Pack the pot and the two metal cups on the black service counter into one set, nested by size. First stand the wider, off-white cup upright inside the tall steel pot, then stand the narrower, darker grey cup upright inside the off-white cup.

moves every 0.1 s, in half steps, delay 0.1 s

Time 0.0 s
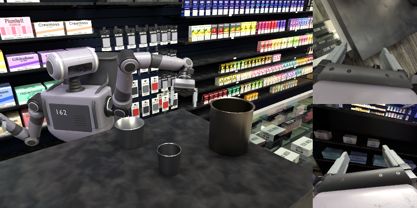C520 R295622510558507419425467443094e296676584 L526596501490573432401490504094e466544510

hold
R500494500 L500494500
R500480500e499482499 L500480500e500482500
R500466500e501464501 L500466500e500464500
R500460500e504456502 L500460500e501454499
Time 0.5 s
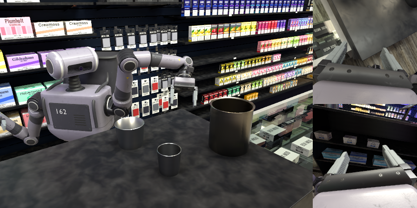C520 R295621510558507419425467443094e295674584 L526594500490573432401490504094e465543510

R500466500e504462502 L500466500e501462499
R500478500e503478500 L500478500e501476499
hold
R500500500
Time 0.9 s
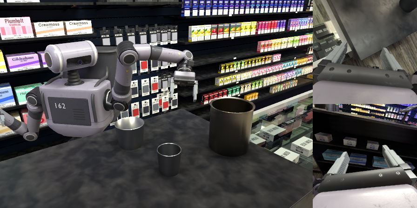C520 R295613510558507419425467443094e296667584 L526587501490573432401490504094e466535510

hold
hold
L505486476500494500460
L509472451501488499460
L510460428503482497460
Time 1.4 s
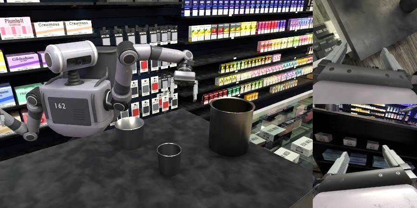C520 R295613510558507419425467443094e296667584 L526586499491573432401490503094e465535509

L511452416502480496500
L513448411500478497472
L515448410500476497500
L513448408500476497500
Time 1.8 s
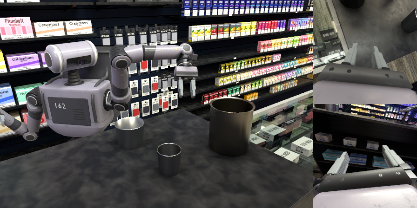C520 R295614510558507419425467443094e296667584 L529576482502574433401492489040e458538501

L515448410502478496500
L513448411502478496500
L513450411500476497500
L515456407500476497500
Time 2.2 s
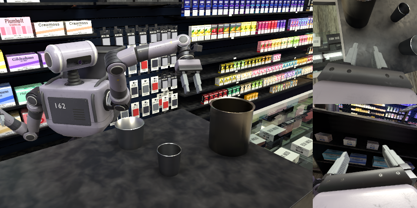C520 R295614510558507419425467443094e296667584 L532565464515575435404495472040e454543495

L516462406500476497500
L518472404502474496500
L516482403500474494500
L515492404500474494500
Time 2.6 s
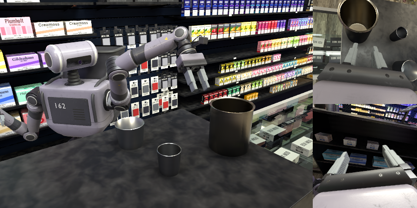C520 R295614510558507419425467443094e296667584 L535556444528575440411497455040e457548489

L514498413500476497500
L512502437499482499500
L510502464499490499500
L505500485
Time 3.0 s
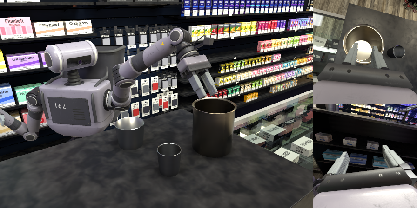C520 R295614510558507419425467443094e296667584 L538556426539575446419500442040e464554485

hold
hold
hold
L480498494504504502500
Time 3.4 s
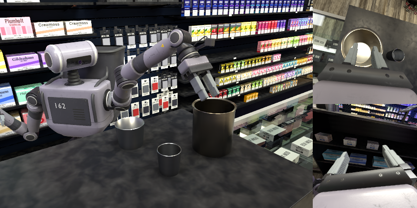C520 R295614510558507419425467443094e296667584 L538556423540574446420500440040e465555485

L457498486506508503500
L441498481507510504500
L441504478508512506500
L466522472507510504500
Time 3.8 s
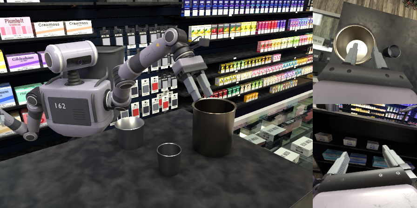C520 R295614510558507419425467443094e296667584 L531555421536577447417500444040e463554484

L494540467
L511550465501502501500
L517548468
L515536478
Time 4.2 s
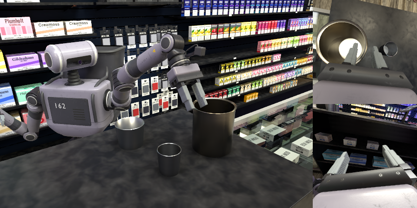C520 R295614510558507419425467443094e296667584 L527562414532579448415500448040e463558482

L510522485
hold
L500502497
hold
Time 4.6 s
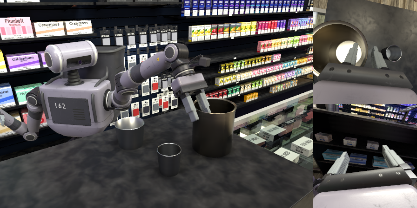C520 R295614510558507419425467443094e296667584 L530567411532579448414500448040e466560480

L500500500500500500470
hold
hold
hold
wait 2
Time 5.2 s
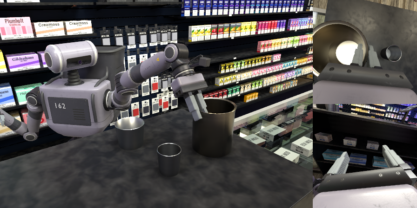C520 R295614510558507419425467443094e296667584 L530567411532579448415500448012e466560480

hold
L500502500500500500497
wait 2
L495500521
L490500542
L485500555
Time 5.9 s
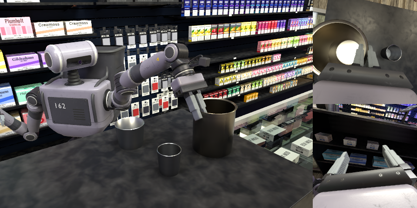C520 R295613510558507419425467443094e296667584 L529567412532579448414500448012e464560480

L485500557
L487500559
L487500559
L487500559
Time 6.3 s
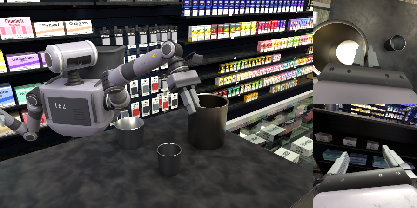C520 R295614510558507419425467443094e296667584 L526567424532579448414500448012e452558480

L487500559
L487498556
L488498549
L490498536
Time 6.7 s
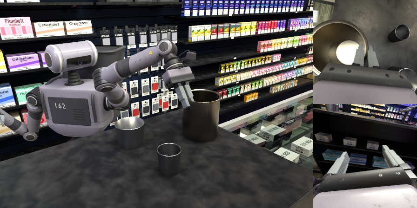C520 R295614510558507419425467443094e296667584 L523568436532579448414500448012e444556482

L493500525500498500524
L497500514
hold
hold
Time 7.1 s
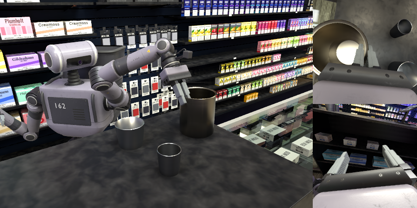C520 R295614510558507419425467443094e296667584 L522568442532579448415500448012e440555483

hold
hold
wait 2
L492478512
L485460525
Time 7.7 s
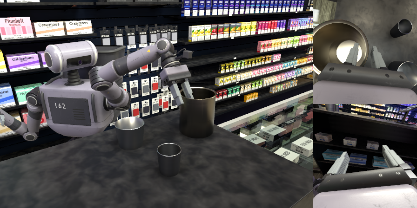C520 R295614510558507419425467443094e296667584 L522568442532579448415500448036e440555483

L487466521e490462536
L494488508e490452548
Le492450554
Le499452555
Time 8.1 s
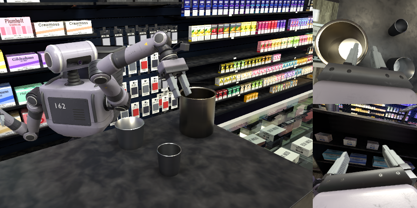C520 R295614510558507419425467443094e296667584 L520562446532579448415500448036e439548490

Le505454558
Le509458557
Le515460557
Le519464556
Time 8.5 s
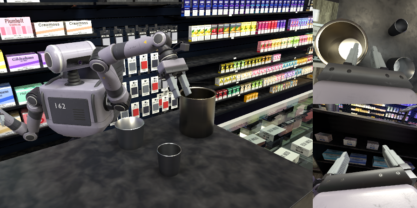C520 R295613510558507419425467443094e296667584 L520562446532579448415500448036e439539501

Le526468555
Le529472555
Le532476552
L499498501500500500494e535480549
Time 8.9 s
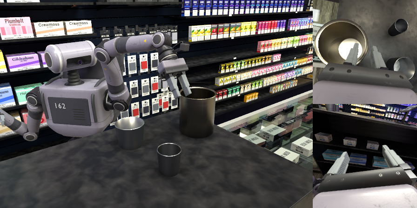C520 R295614510558507419425467443094e296667584 L520562446532579448415500448036e444532513

L490482510500498503500e525484550
L475458526498494507500e503488544
L465456530497488511500
L463474518495482518500
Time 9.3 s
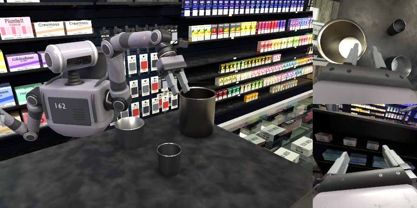C520 R295613510558507419425467443094e296667584 L518558448531580448416498446036e448529523

L466494504494476522500
L469502499492474524500
L465502500492474524500
L465502500492474524500
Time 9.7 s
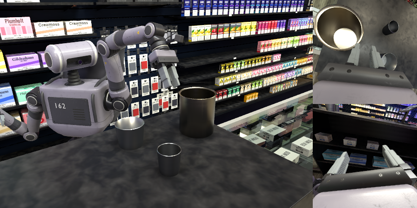C520 R295614510558507419425467443094e296667584 L510555450528581449427483434030e443529524

L465504500493474525500
L465506500493476525500
L460510501495476524500
L457514501496476525500
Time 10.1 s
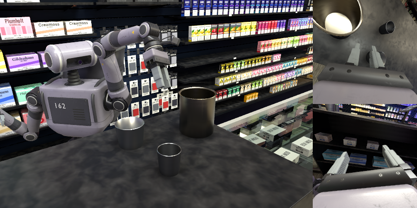C520 R295614510558507419425467443094e296667584 L503556450522583448445467423030e438530524

L452518501498476527500
L450524500499478528500e476506503
L443530501502478528500e476506503
L441536501505480528500
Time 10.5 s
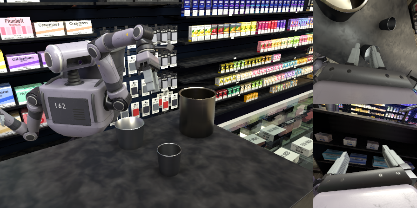C520 R295614510558507419425467443094e296667584 L493560450515585450466457417030e432531523

L435542501505480528500
L435544501505482528500
L446536501505486526500
L463524502504490519500
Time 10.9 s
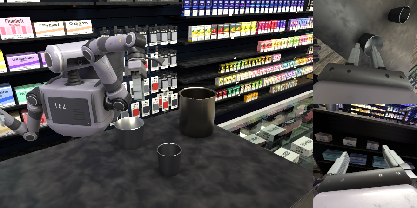C520 R295614510558507419425467443094e296667584 L481567450505588453486454412030e425533523

L482514501503494509500
hold
hold
L500500500
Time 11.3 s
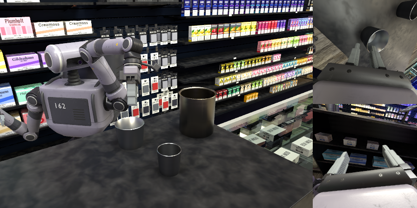C520 R295614510558507419425467443094e296667584 L474572450499589455496455411030e423534523

hold
L495508488504496502500
L490518469511488500500
L490528463521486499500
L495532472530492500500e518514443
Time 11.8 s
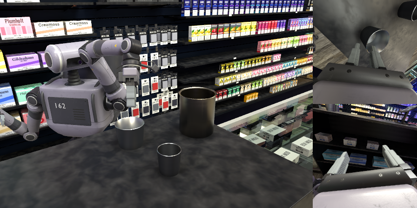C520 R295613510558507419425467443094e296667584 L473573448500591458500458409030e423535520

L501534483531498501500e524512450
L502534490524500502500
L499532493517500501500
L499526496511500500500
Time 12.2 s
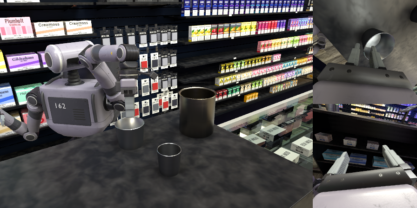C520 R295613510558507419425467443094e296667584 L473580443500597477504477403030e426538509

L500518497506500500500
hold
L500502500
L499500501500500500470
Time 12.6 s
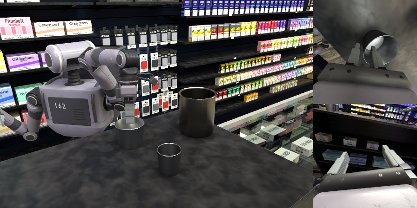C520 R295614510558507419425467443094e296667584 L473584442500598482504482402030e427540506

hold
hold
hold
hold
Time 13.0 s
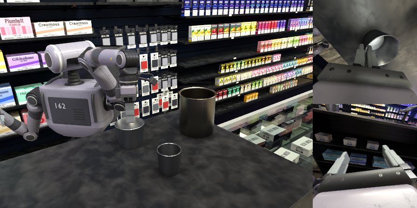C520 R295614510558507419425467443094e296667584 L473584442500598482504482402010e426540506

hold
L507472504490492498500
L517444509482482495500
L531420512475478493500
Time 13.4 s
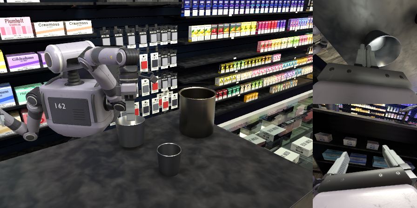C520 R295614510558507419425467443094e296667584 L474581443502598478507478403005e426539507

L543412511475478493500e513480532
L552408509476478495500
L556408510476478495500
L559412516479476495500
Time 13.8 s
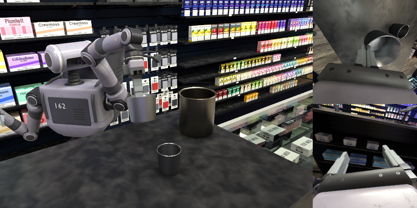C520 R295613510558507419425467443094e296667584 L483562445511592463521461410005e428536513

L567420522483474497500
L578434528492472500500
L587448531497468503500
L591466536504468504500e573494490
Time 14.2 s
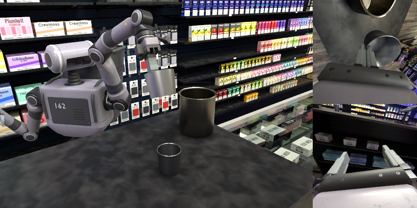C520 R295614510558507419425467443094e296667584 L498546451520588457538453420005e436533514

L592478540510468505500
L591488541511470506500
L582494538512472508500
L558498528510480505500
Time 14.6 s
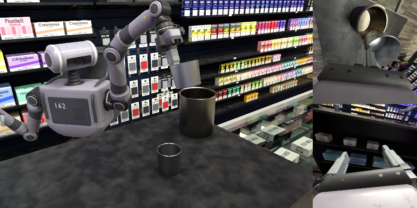C520 R295613510558507419425467443094e296667584 L517542459524592468557460428005e453533511

L536498518506488503500
L514496509501494501500
L504498502
hold
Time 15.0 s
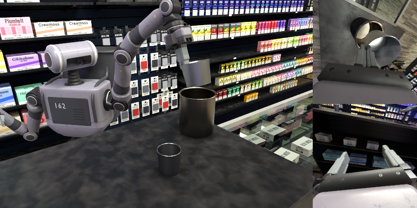C520 R295614510558507419425467443094e296667584 L524542463524593474564464432005e463535509

hold
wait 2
L501520499506500503500
L504540496511500509500
L507552493514500512500
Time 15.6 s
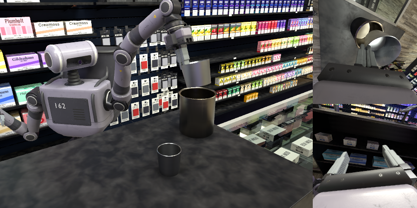C520 R295613510558507419425467443094e296667584 L524543463524594475564465432005e463535508

L507554493512500513500
L507552493512500513500
L509550492514500512500
L509552489514500512500
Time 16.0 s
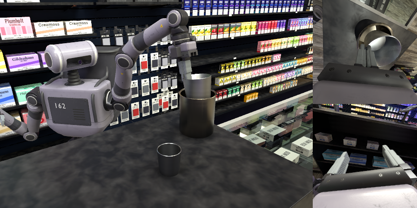C520 R295614510558507419425467443094e296667584 L525554461515598484567478429005e466538504

L507552490514500512500
L504552496511500512500e515514486
L501552499510500510500e507510490
L500552500508500509500e498508489
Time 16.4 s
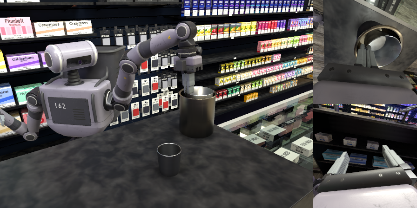C520 R295614510558507419425467443094e296667584 L527565459506600494568491427005e470543499

L500552500508500506500e492508486
L500550500506500503500
L499544501503500503500
L499532501
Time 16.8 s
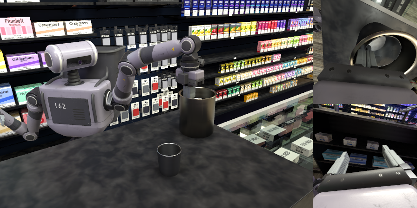C520 R295614510558507419425467443094e296667584 L527577459501600499568499427005e469544497

L500520500500500500510
L500508500500500500507
hold
hold
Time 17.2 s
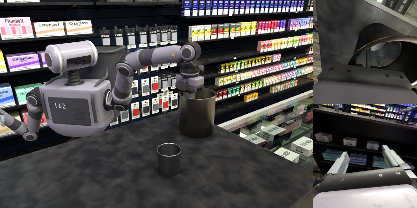C520 R295614510558507419425467443094e296667584 L527581459500600499568499427010e467544496

hold
hold
hold
hold
L500476500499500499500
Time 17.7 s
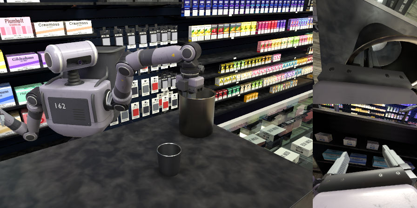C520 R295614510558507419425467443094e296667584 L527582459500600500568500427012e467544496

L501450499497500497500
L503430497492500491500
L506424495485500487500
L507426490479500481500
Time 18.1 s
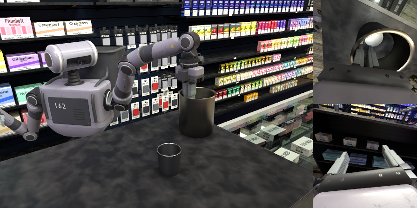C520 R295613510558507419425467443094e296667584 L527571459504600496568494427012e469544498

L508434485475500476518
L500446470473504476500
L485456454475510479500e463480516
L464476432479516484500e460490504
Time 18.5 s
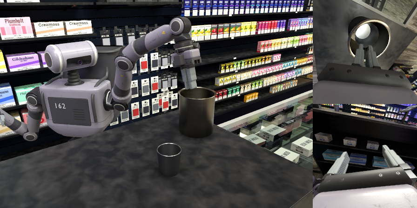C520 R295613510558507419425467443094e296667584 L528559456518596480565473429012e465540502

L448492417483520488500
L438502407486524491500
L438502407486524491500
L438504410486524491500
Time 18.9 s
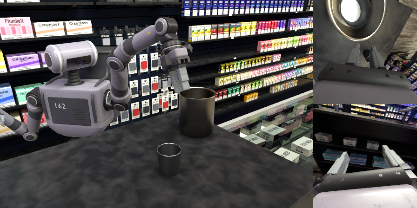C520 R295614510558507419425467443094e296667584 L517555437523590464550457425030e458539500

L439508412488524492500
L444526413492522494500
L452548422497518497500
L465568439501512501500e490522474
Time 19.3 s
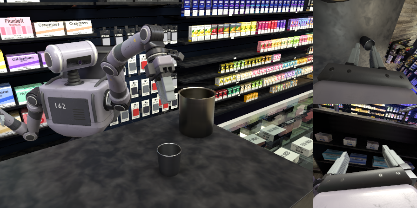C520 R295614510558507419425467443094e296667584 L504559418521586454534449421030e453543495

L478574455504508504500e495520477
L488560473506504503500
L495538486504502502500
L496516496
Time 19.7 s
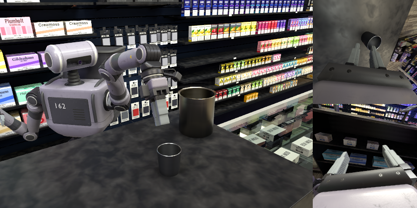C520 R295613510558507419425467443094e296667584 L500572410518588456531452418030e451547489

hold
hold
hold
L504508477493502498500
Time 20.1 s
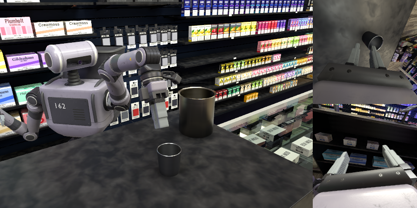C520 R295614510558507419425467443094e296667584 L500574409517588456531453418030e450548489

L504516458486502497500
L506530456496502498500
L507536466507500502500
L508536479511500503500
